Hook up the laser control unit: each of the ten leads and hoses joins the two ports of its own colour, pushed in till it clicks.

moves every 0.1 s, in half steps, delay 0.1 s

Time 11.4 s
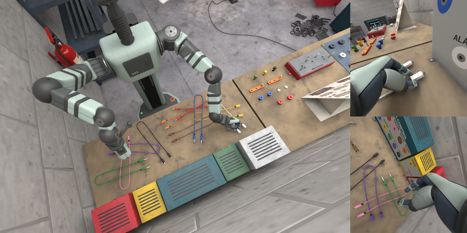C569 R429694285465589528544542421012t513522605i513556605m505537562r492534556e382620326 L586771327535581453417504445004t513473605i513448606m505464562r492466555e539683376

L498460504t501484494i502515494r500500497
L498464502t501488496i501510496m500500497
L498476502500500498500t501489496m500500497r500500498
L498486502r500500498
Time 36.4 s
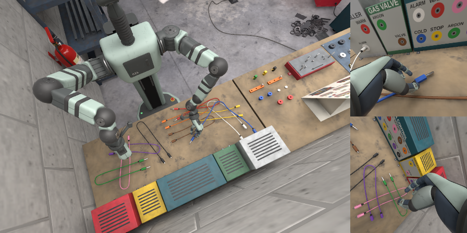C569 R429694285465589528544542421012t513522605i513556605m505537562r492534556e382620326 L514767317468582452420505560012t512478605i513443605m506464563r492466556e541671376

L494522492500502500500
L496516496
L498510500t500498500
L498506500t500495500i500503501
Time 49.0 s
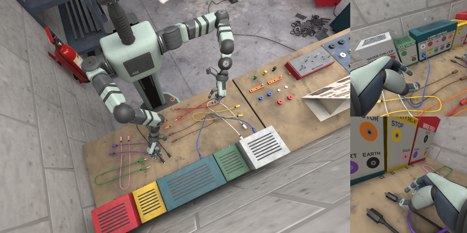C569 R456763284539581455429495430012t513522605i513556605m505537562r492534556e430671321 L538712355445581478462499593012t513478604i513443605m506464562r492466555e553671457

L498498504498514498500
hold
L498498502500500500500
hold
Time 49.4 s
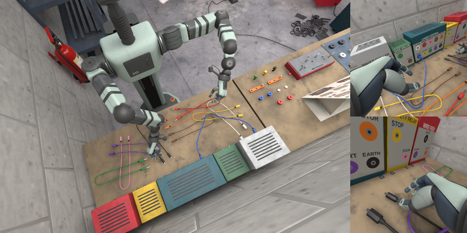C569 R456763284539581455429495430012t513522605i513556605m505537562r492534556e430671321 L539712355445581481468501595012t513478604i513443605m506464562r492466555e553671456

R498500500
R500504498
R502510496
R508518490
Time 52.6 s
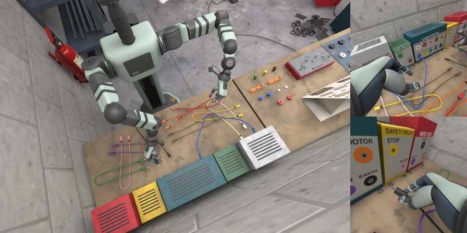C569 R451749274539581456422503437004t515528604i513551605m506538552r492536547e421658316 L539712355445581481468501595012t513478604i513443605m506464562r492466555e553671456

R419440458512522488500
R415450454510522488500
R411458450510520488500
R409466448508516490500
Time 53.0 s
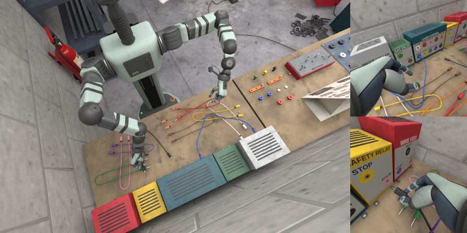C569 R434738264539581456414515451004t515528604i513551605m506538552r492536547e401646312 L539712355445581481468501595012t513478604i513443605m506464562r492466555e553671456

R407472446506512492500
R409480444504510494500
R409486440e426502502
R415498440e438514500
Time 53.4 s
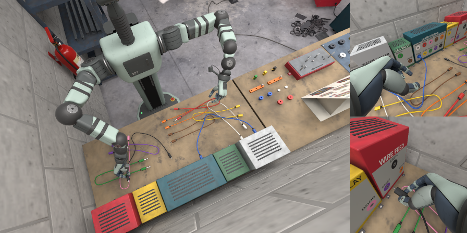C569 R414734251540581456412521458004t515528604i513551605m506538552r492536547e383644312 L539712355445581481468500595012t513478604i513443605m506464562r492466555e553671457

R425508442500502500500
R439516450
R459518459500500500500
R477518471
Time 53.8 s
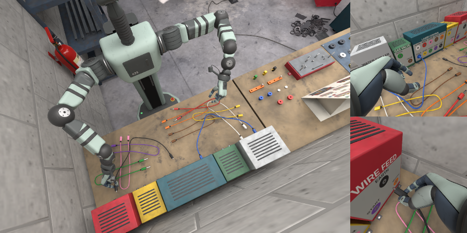C569 R402737240539581456411521459004t515528604i513551605m506538552r492536547e376648312 L538712355445581481468501595012t513478604i513443605m506464562r492466555e553671456

R486514482
R494508492
hold
hold
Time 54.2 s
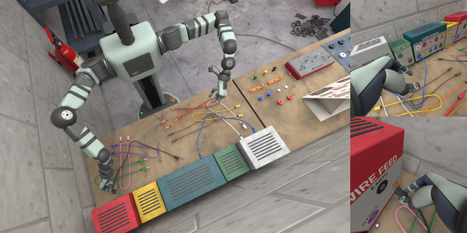C569 R400739237539581456411521459004t515528604i513551605m506538552r492536547e377650311 L539712355445581481468500595012t513478604i513443605m506464562r492466555e553671457

hold
R502498500
R506498496502498500500
R510496492504496502500
R514494490504494502500
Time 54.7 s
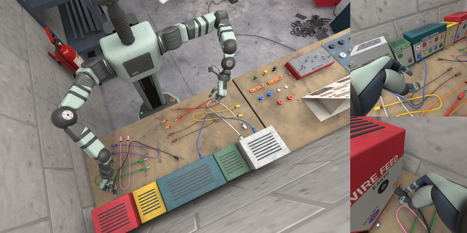C569 R401739236540581457412521458004t515528604i513551605m506538552r492536547e378650311 L538712355445581481468501595012t513478604i513443605m506464562r492466555e553671457

R512496490504494500500
R506496492502496500500
hold
hold
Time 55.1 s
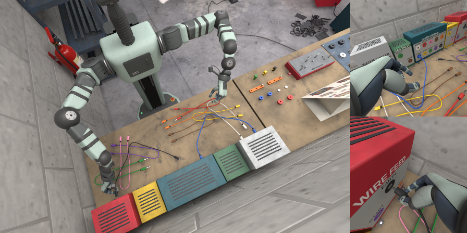C569 R404738234540583461413521455004t515528604i513551605m506538552r492536547e380651310 L539712355445581481468500595012t513478604i513443605m506464562r492466555e553671457

R498498502
hold
hold
R502498496
R502498492
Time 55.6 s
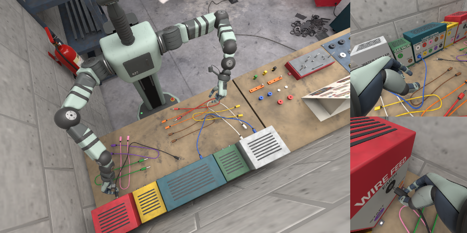C569 R404738234540583461413521455004t515528604i513551605m506538552r492536547e381651310 L539712355445581481468501595012t513478604i513443605m506464562r492466555e553671457

R502500492
R502500494
R502496494
R502494494t502515495i503486494
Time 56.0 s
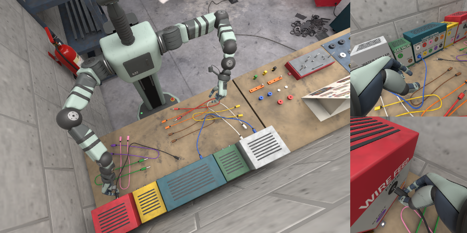C569 R405738232540583461413521455004t515528604i513551605m506538552r492536547e382652310 L539712355445581481468501595012t513478604i513443605m506464562r492466555e553671457

R504494492t503517494i503483493
R508494488t503520492i503480491
Rt504523491i504478490
Rt504525489i503475488
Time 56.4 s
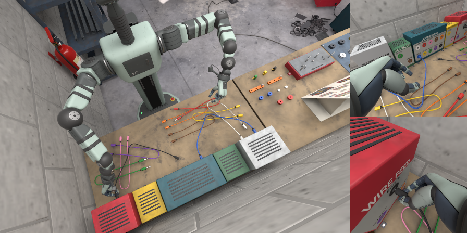C569 R405737231540583461413521456004t514528604i518551605m506538552r492536547e383652310 L538712355445581481468501595012t513478604i513443605m506464562r492466555e553671456

Rt506526488i500474486
Ri504475487
Ri505476488
hold
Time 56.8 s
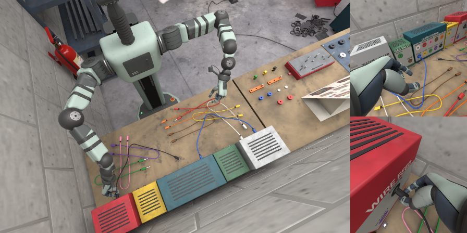C569 R406737231540583461413521455003t513528604i513551605m506538552r492536547e384652310 L539712355445581481468501595012t513478604i513443605m506464562r492466555e553671456

R502498496t507530485i506472485
R506496492t508533482i507469482
R510494486t508534481i507469481
R514492480
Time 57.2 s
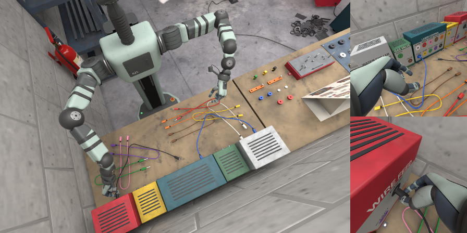C569 R406737231540583461413521456003t513529604i513550605m506538552r492536547e385653310 L538712356445581481468501595012t513478604i513443605m506464562r492466555e553671456

R519492478i507468481
R518494480t504533481
Rt499523486i505476485
Ri505477485
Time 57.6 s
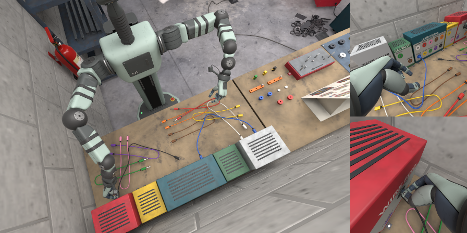C569 R408736228540583461413521456000t521542599i515542602m506538552r492536547e387653309 L539712355445581481468500595012t513478604i513443605m506464562r492466555e553671456

R502502496t492487505i498508503m500498510r500498509
Rt492487505i499505503
Ri499504503
hold
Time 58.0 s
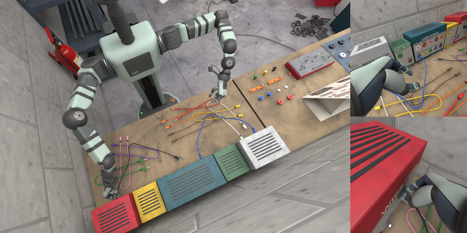C569 R409735228540582460413521455000t514531604i514543603m506536561r492534555e387653309 L539712355445581481468501595012t513478604i513443605m506464562r492466555e553671456

Ri499502502
Ri499501502
Rt500499500i499510502
R496502502t500495500i498517501
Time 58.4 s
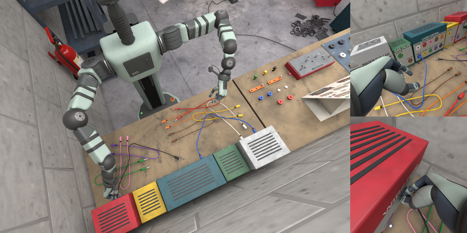C569 R409735228541582460413521455000t513529604i514540604m506536562r492534556e387653309 L539712355445581481468501595012t513478604i513443605m506464562r492466555e553671456

R496500502t500494500i498522500
R494498504i498523501
R492498504i498522501
R490500504i498519502
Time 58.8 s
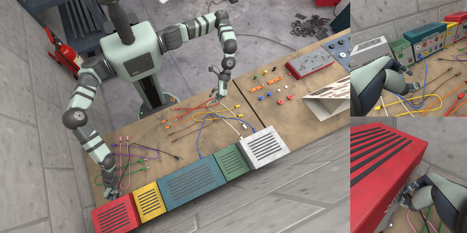C569 R409734228540582460413521455012t513523604i513559604m506536562r492534556e387652310 L539712355445581481468501595012t513478604i513443605m506464562r492466555e553671456

R492500506500502500500i499507501
R488498514498504500500i500493501
R483500524496504498500i501489501
R479500527494504496500
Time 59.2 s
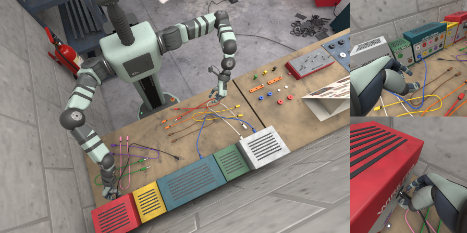C569 R407735230540582459412521457013t513523604i512561605m506536562r492534556e384651310 L539712355445581481468500595012t513478604i513443605m506464562r492466555e553672457

R479502527494506496500i500495500
R481506522494506498500
R488510516496504498500
R494512512
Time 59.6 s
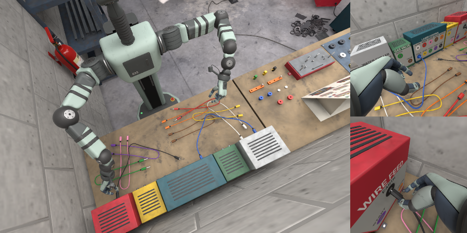C569 R403736235540579454411521459011t513523604i512557605m506536562r492534556e379650311 L538712355445581481468501595012t513478604i513443605m506464562r492466555e553671457

R498512506
R500508504
R500502502
hold
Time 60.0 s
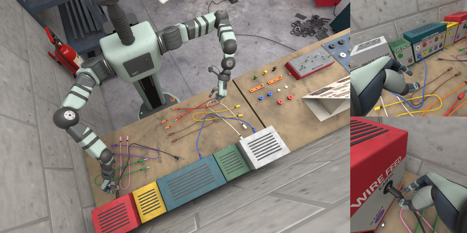C569 R403738235540579454411521459011t513523604i512557605m506536562r492534556e379651311 L539712355445581481468500595012t513478604i513443605m506464562r492466555e553671457

hold
R500504502
R502508502498500500500
R502510504
R502510504
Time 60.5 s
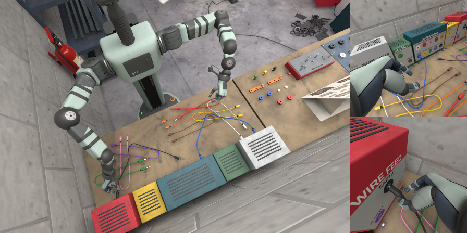C569 R404739235540579453411521459011t513523604i512557605m506536562r492534556e380652310 L539712355445581481468500595012t513478604i513443605m506464562r492466555e553671457

hold
hold
hold
R498498502500498502500t500502500i500497500
R500500500t500504500i501495500
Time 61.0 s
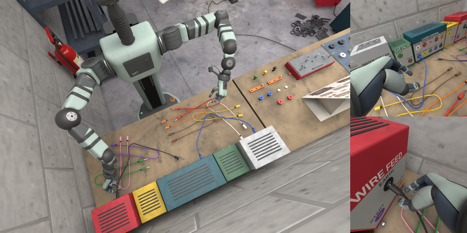C569 R404740236540579453411521459011t513523604i512557605m506536562r492534556e380652310 L539712355445581481468501595012t513478604i513443605m506464562r492466555e553671457

hold
R500498500t500504500i501495500
Rt500504500i500495500
R498498500t500504500
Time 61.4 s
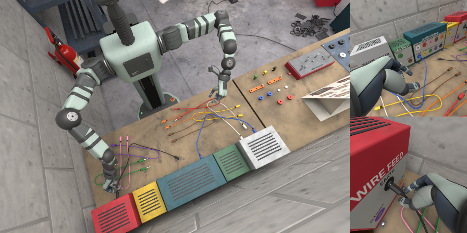C569 R404740235540579454411520458004t513527604i513551605m506536562r492534556e381652310 L539712355445581481468500595012t513478604i513443605m506464562r492466555e553671457

R498498498t499504500i500495500
Rt500504500i501495500
R500494498t500501500i500497500
R500492496t501508497i501491496m500500499r500500499
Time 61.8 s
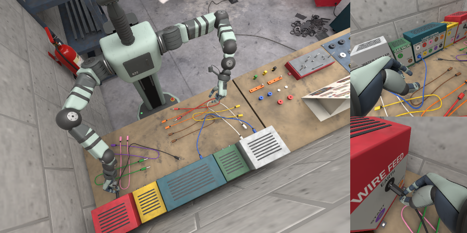C569 R404740235540579454411520459000t512530605i513548606m506536562r492534556e381652310 L539712355445581481468501595012t513478604i513443605m506464562r492466555e553671457

R500490494t502519493i503481492m500500498r500500497
R500488494t503525489i505476488m500500497
R504488492
R508490488t503522490m500500497r500500498
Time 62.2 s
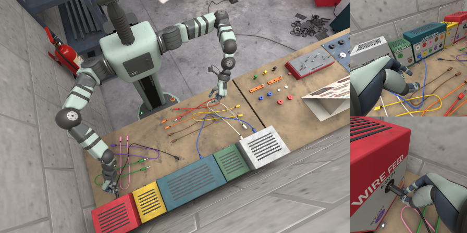C569 R404739234539580454411520459000t512532604i514547606m506536560r492534553e381652310 L538712355445581481468501595012t513478604i513443605m506464562r492466555e553671456

R512490486r500500498
R516488482m500500497r500500498
R520488481r500500498
R520490483
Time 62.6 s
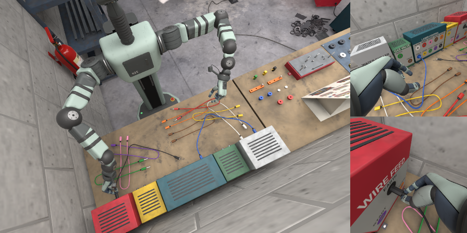C569 R405738233539580454411520459000t511533604i513548606m506536557r492534551e383652310 L538712355445581481468501595012t513478604i513443605m506464562r492466555e553671456

R523486479m500500497r500500498
R525484477496498496500
hold
Rm500501499r500501498
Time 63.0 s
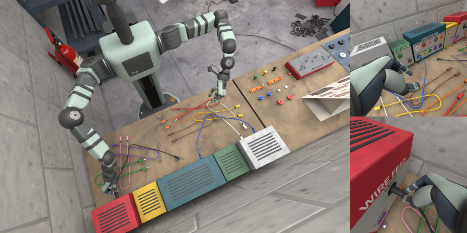C569 R405738233538581455410520460000t510534603i513549606m506536554r492534549e384653310 L538711356445581481468501595012t513478604i513443605m506464562r492466555e553671456

hold
hold
R523486479t505517493i505477490r500500501
R518488482t503506497i502489495m500500503r500499504
R514490486496498498500t503493501i500502499m500499504r500498505
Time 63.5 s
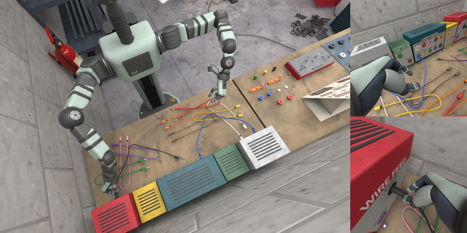C569 R405738233538581455411520460000t510534603i513550606m506537554r492535549e384652310 L538711356445581481468501595012t513478604i513443605m506464562r492466555e553671456

R510494490498498500500t503488501i500507499m499499507r500498506
R504496494t503486501i500507499r500500505
R498498504500498500500t501490501i500503499m500500504
R488494516t500496500m500500502
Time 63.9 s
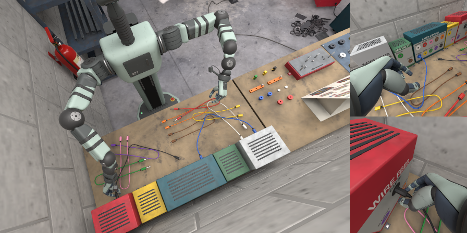C569 R406738232538581455411520459013t513522604i513558605m505536561r492533555e384652310 L539712355445581481467500595012t513478604i513443605m506464562r492466555e553671456

R486484520500498500500t499500500m500500502
R491476526498490502500i500499500
R501472534496480506500t500501500i500498500
R521474549494468508500
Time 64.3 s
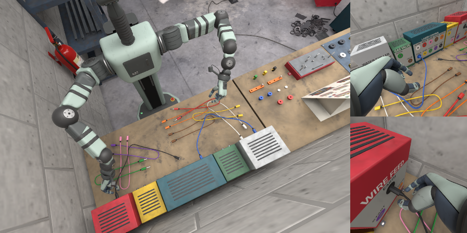C569 R405733237540581457414517452013t512521604i513558605m505536562r492534555e378646312 L538712355445581481468501595012t513478604i513443605m506464562r492466555e553672457

R540480561492458510500
R560492570490454510500
R574504570488454508500
R584512566488458506500e520500496
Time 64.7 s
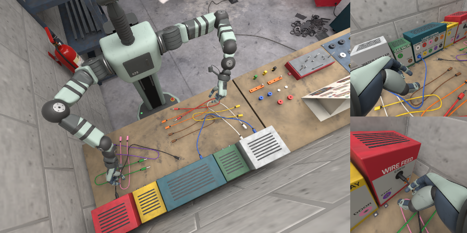C569 R417731252547581465433507426012t513522604i513557605m505536562r492534555e376640314 L538712355445581481468501595012t513478604i513443605m506464562r492466555e553671457

R588518562490462506500e536510491
R591524558490466504500
R593528556492470504500
R591532556494476502500
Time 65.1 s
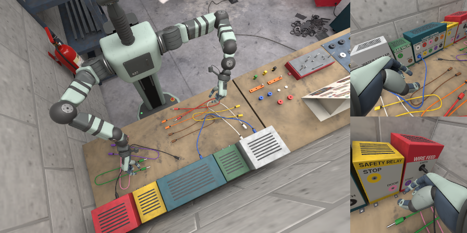C569 R437736265552581472454499411012t513522604i513557605m505536562r492534555e386643312 L539712355445581481468500595012t513478604i513443605m506464562r492466555e553672456

R591534554494482502500
R591536552496488500500
R589540550498494500500
R585546548
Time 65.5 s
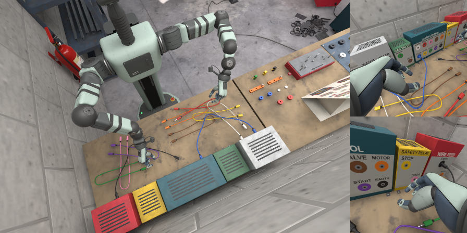C569 R457745276554580475463496407012t513522604i513557605m505536562r492534555e404652312 L539712355445581481468500595012t513478604i513443605m506464562r492466555e553672456

R579548544
R569550538
R557550529
R541548523
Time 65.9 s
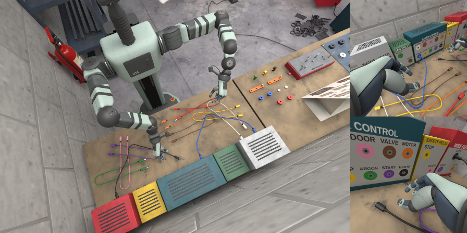C569 R473756284554580475463496407012t513522604i513557605m505536562r492534555e420665315 L539712355445581481468500595012t513478604i513443605m506464562r492466555e553672456

R528540517
R514528510
R506516504
R500506502
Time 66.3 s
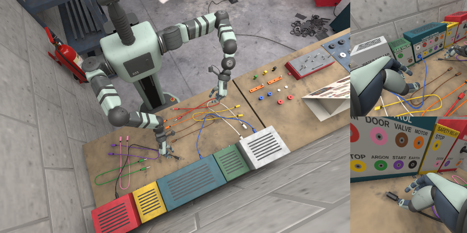C569 R478763287554580475463496407012t513522604i513557605m505536562r492534555e425672318 L539712355445581481468501595012t513478604i513443605m506464562r492466555e553672456

hold
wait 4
R496498500
hold
R498498500
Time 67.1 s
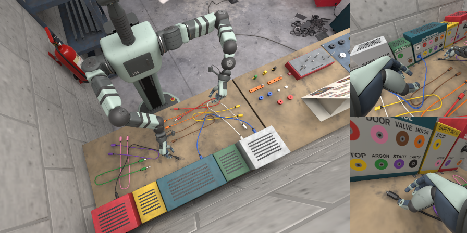C569 R478763287554580475463496407012t513522604i513557605m505536562r492534555e425672318 L539712355445581481468501595012t513478604i513443605m506464562r492466555e553672456

hold
hold
R500502498
R504510496
R510518492
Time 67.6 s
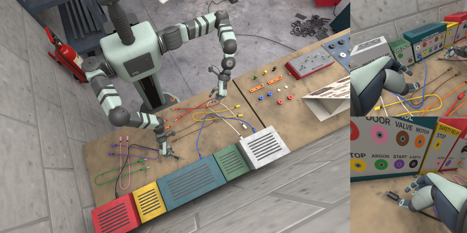C569 R478764286554580475463496407012t513522604i513557605m505536562r492534555e425672318 L539712355445581481468501595012t513478604i513443605m506464562r492466555e553672456

R516524488
R514526490
R510522494
R504516496
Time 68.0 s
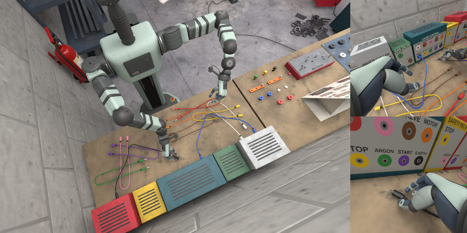C569 R482769284554580475463496407012t513522604i513557605m505536562r492534555e428677320 L539712355445581481468500595012t513478604i513443605m506464562r492466555e553672456

R500510498t500501500i500499500
R500506500t500504500i500496500
R500504502500500502500
R500504500t499504500i500495500
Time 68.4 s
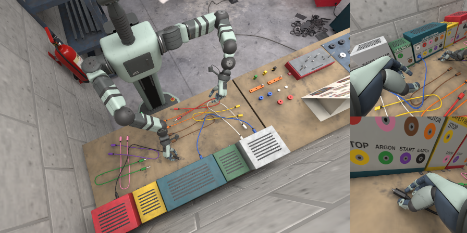C569 R483771284554580475463496407008t514524604i513554605m505536562r492534555e428679321 L538712355445581481468501595012t513478604i513443605m506464562r492466555e553672456

R500504498t499504500i501495500
R500498498i501495500
R498488500t498500500i500499500
R496472500t500509497i502490496m500500499r500500499
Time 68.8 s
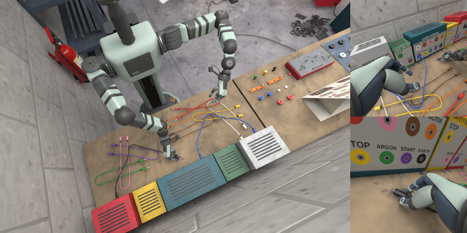C569 R483770283553581475463496407006t513526605i513551606m505536562r492534555e428678321 L539712355445581481468500595012t513478604i513443605m506464562r492466555e553672456

R496460502t501515495i502485494m500500497r500500497
R498464502t502512496i502489496
R498476502t502513496i501489496m500500497
R498488502m500500497r500500498
